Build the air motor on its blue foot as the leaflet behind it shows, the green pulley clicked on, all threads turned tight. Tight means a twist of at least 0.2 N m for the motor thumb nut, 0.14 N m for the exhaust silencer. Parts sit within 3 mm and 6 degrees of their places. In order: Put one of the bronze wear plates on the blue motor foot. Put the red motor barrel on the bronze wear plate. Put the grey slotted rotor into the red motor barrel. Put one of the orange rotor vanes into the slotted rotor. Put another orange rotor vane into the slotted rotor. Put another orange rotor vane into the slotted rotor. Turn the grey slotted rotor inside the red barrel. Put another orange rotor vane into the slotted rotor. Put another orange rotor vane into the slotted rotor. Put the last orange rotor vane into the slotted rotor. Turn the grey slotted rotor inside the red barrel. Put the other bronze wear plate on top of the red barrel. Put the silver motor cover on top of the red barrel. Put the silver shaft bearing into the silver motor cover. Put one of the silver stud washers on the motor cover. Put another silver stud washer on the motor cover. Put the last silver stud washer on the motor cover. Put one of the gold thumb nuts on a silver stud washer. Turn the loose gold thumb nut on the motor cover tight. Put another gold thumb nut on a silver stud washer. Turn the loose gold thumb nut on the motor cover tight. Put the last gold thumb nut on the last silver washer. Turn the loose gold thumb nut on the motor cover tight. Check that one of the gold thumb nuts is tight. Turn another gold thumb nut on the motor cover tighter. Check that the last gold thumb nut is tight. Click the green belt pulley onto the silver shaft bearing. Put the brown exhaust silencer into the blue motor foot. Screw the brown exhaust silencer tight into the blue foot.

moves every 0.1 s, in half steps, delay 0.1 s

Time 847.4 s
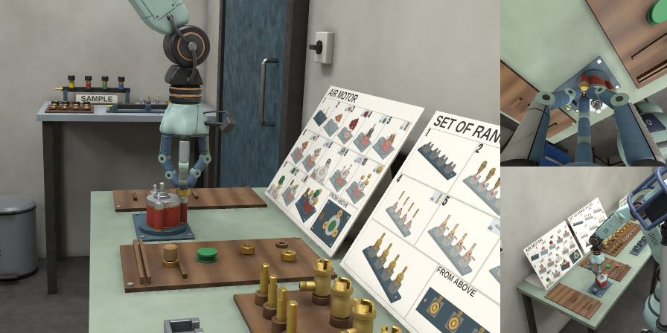C513 R473570522501600500416500446008t500488646i509508646m490507647e416445502

Ri505503502
Rm495501502
R499512498i505502502
R499504498
R500498500500494500500i505502503
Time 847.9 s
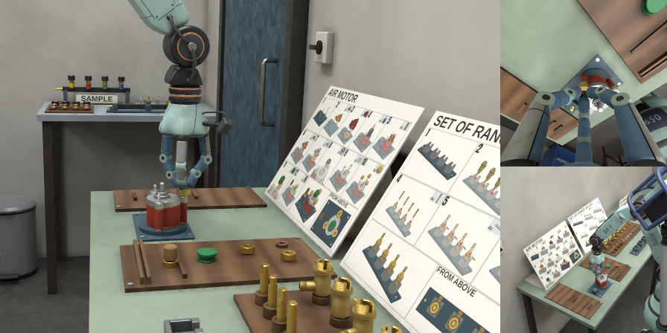C513 R472570522501600500413501451008t500488646i510508646m491506646e416445502

R500498500500454500500
R500500500500412500500i502500501m496500502
R500500500500392500500i498497498m498500501
R500500500500388500500i497497498m502499499
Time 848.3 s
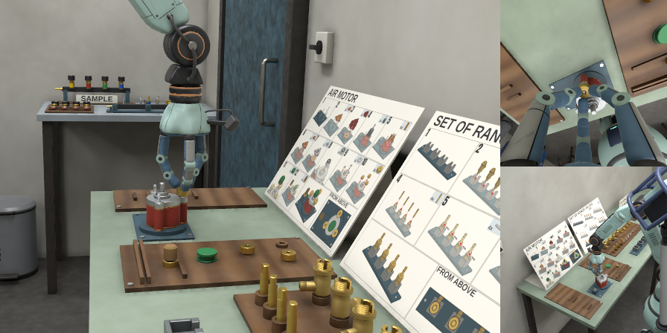C513 R473570522500600500443500418014t500488646i514509649m485507649e415445502

R500500500500390500500m504499498
R500500500500388500500i498499499m504499498
R500500500500388500500
R500500500500388500500
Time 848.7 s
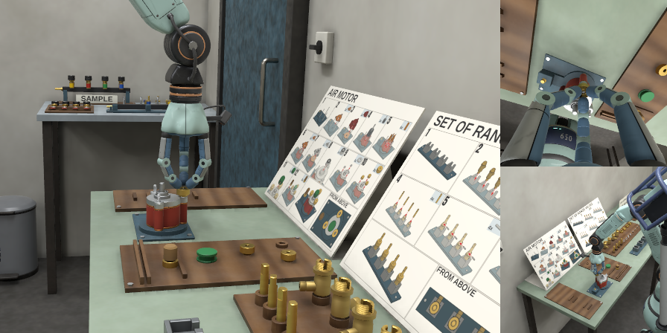C513 R473570522500600500522500402009t500488646i511507647m489506647e415445502

R500500500500386500500
R500500500500390500500
R500500500500390500500
R500500500500388500500
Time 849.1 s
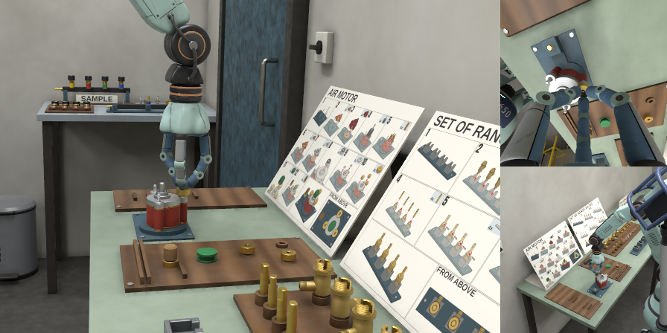C513 R472570522500600500588500452009t500488646i511506647m489506647e415445502

R500500500500388500500
R500500500500388500500
R500502500500390500500
R500502500500390500500
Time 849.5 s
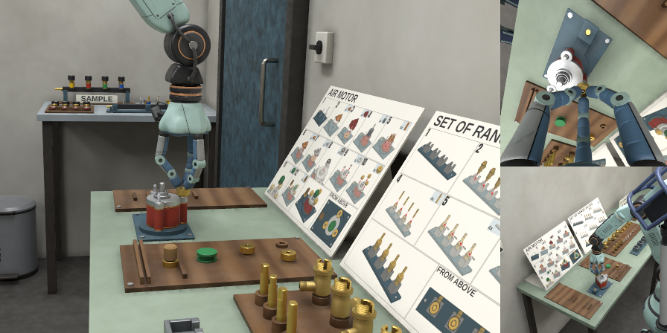C513 R473570522500600500594500534009t500488646i511506647m489506647e415445502

R500500500500388500500
R500500500500388500500
R500500500500388500500
R500500500500388500500
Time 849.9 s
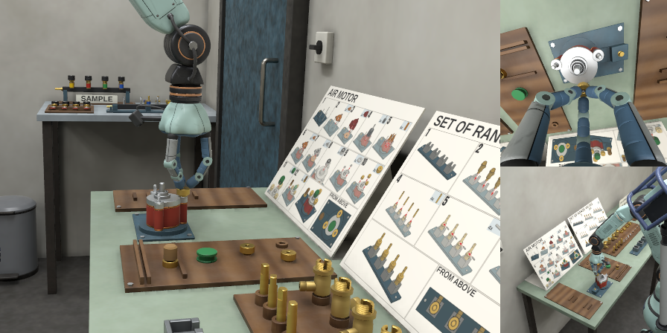C513 R472570522500600500537500593009t500488646i511506647m489506647e415445502

R500500500500388500500
R500500500499390498500
R500500500499388498500
R500500500500394500500
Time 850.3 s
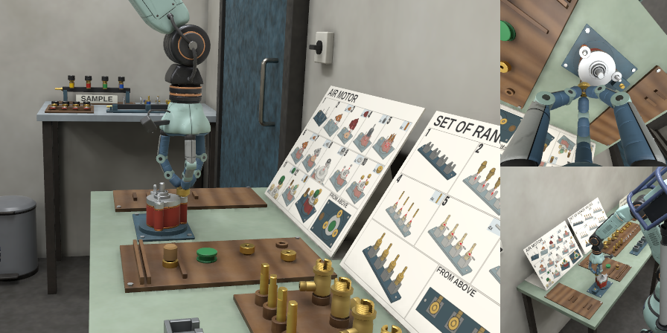C513 R473570522501600500455500589009t500488646i511506647m489506647e415445502

R500508500500436500500
R500512500500486500500
R497510499498540501500
R499510498498584501500
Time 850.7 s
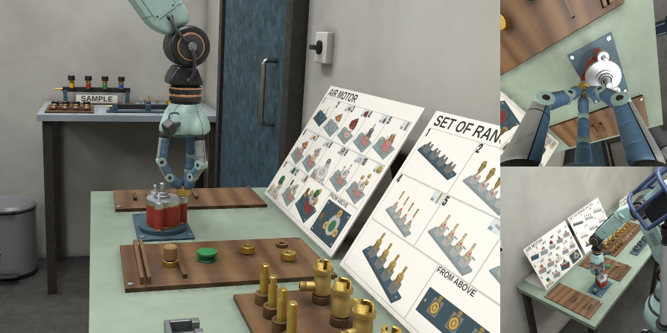C513 R473571522500600500429500570008t500488646i511505646m490506646e416445502

R499510498500602500500
R499510498500606500500
R499510498500608500500i500502501m499501501
R500510500501608502500
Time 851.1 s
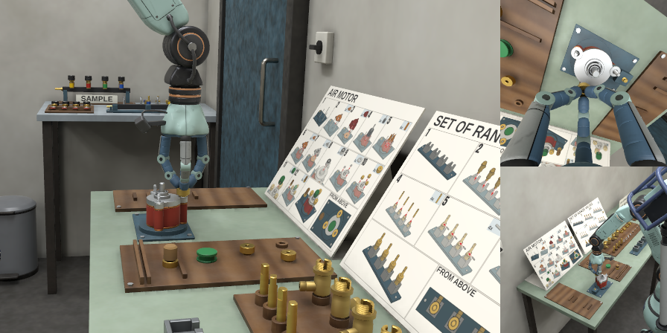C513 R472571522501600500494500600007t500488646i510505646m490506646e416445502

R500510500501608502500
R500512500498606501500t500501500i500503502
R500512500498608501500i500504502m498501502
R500512500501608502500
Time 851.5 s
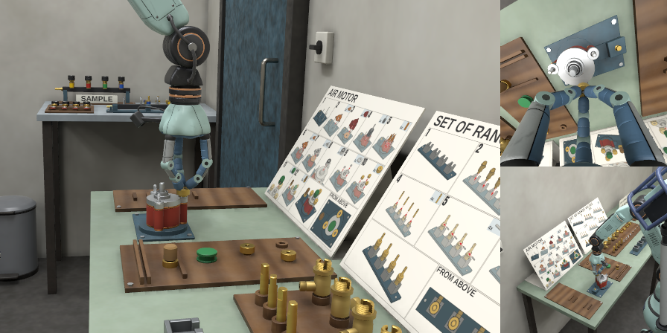C513 R473571522501600500567500575007t500487647i510504646m490506646e416446503

R500512500501608502500
R500512500500608500500i501506502
R500512500500608500500m497501502
R500512500501600502500i501507503
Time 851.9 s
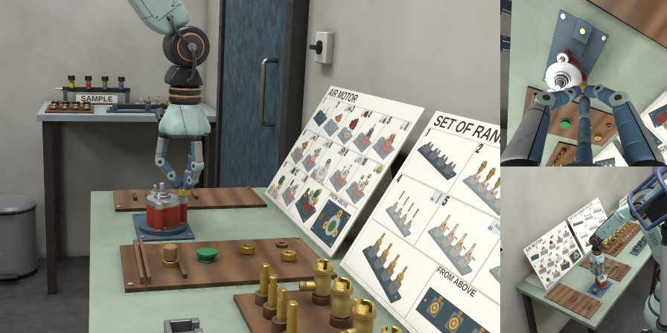C513 R473571522501600500600499505007t500487647i510504646m492508646e416446502

R500512500501564502500t500502499i502507503m495498503
Rm494498503
Rt500503499
Ri503508503m493497503
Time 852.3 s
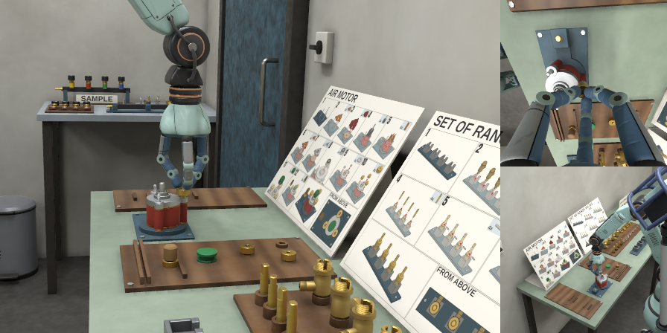C513 R473571522501600500595499468007t500487647i509505646m493509646e416446502

Rt500497499i509510503m487499503
R497506499t500488498i517514502m479504502
R497498499t500487499i519515502m477504502
R500496500t500492500i513507500m480505501
R500494500500502500500t500498501i502497499m498502499
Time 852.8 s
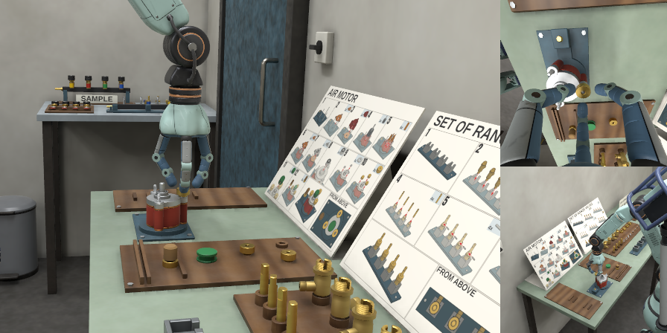C513 R472570522500600500595500468039t500476646i523518648m474512648e416445502

Ri497494499m506500499
R500502500i496495499
R500510500
R500514500
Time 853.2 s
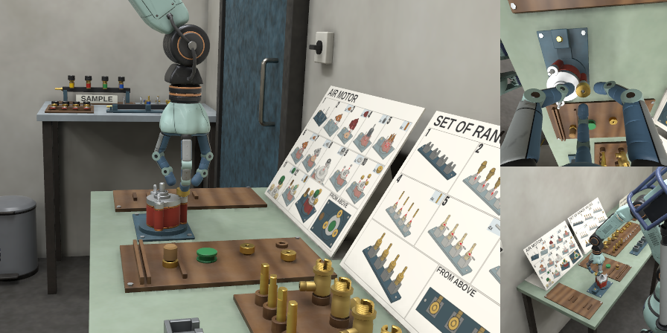C513 R472570522500600500594500467035t500475647i522513647m477513647e415445502

R500518500m501500500
R500518500
hold
hold
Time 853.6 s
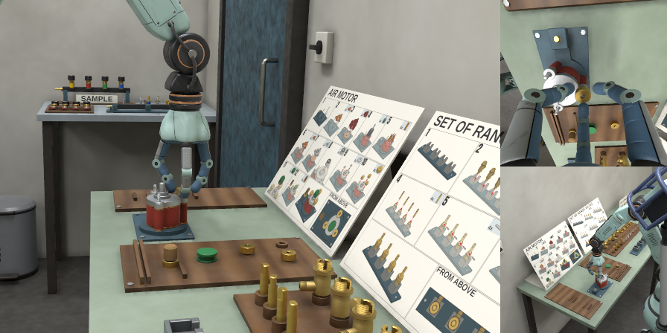C513 R473574522500600500594500467034t500475647i521513647m478512647e418447503

hold
Rt500505500i496497500m505497500
R500502500
Rt500505500i496498500m505497500
Rt500505500i496498500m505497500
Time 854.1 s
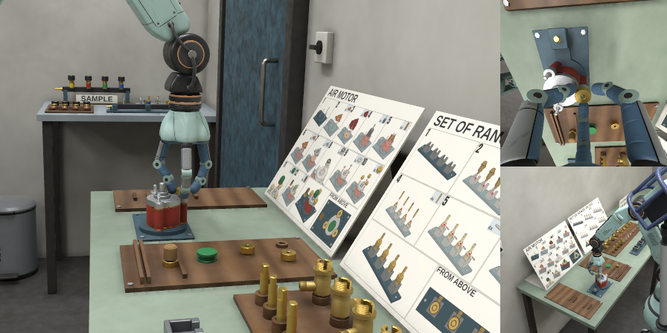C513 R472574522500600500594500467027t500479647i519511647m481511647e418447503

Rt500501500i496498500
Rt500506497i494497497m507496496
Rt500517491i480489488m521488487
Rt500520489i477487484m524486483
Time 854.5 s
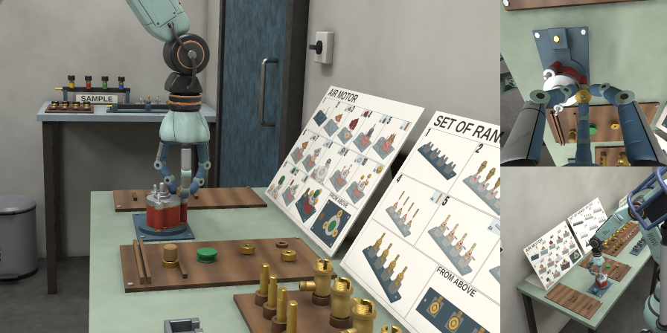C513 R472574522500600500594500467021t500481647i516509646m484509647e418447503

R500500500500512500500i478487485
R500502500500532500500t500520489i477486484m525485483
R497502499500546500500t500521488i475486483m525484482
R498500501500550500500t500523487i473486481m526482480
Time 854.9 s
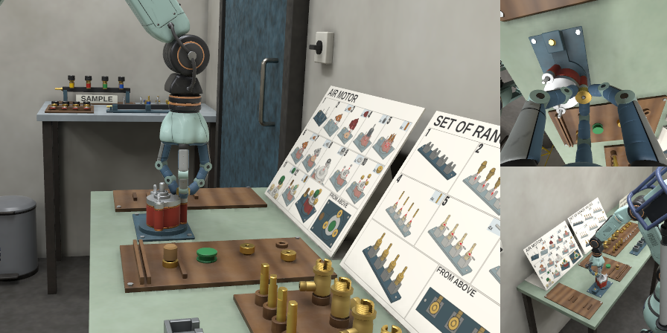C513 R472574522500600500588500453019t500482646i516507646m486510646e418447503

R500500500498550501500t500525485i468485477m528479477
R500500500500548500500t500528483i465484473m531477473
R500500500500550500500t500529482i463484471m531476471
R500500500500550500500
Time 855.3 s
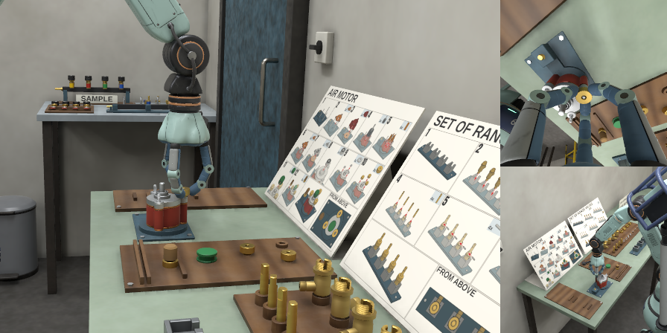C513 R472574521500600500565500424019t500483646i517507646m488511645e418447503

R500500500500550500500
R500500500500550500500
R500500500500540500500i463485471m530475472
hold
